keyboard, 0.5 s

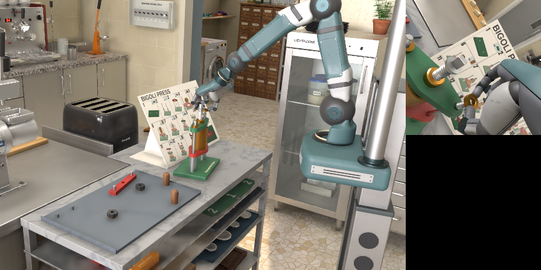R 34 452 1580, 4 99 17, -97 0 24, 9, tips 18 30 107, 18 63 108, 6 45 63. Base. Camera 670, 2 33 94, 100 -6 0

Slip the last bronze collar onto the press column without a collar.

> d2 f10 w1 x9
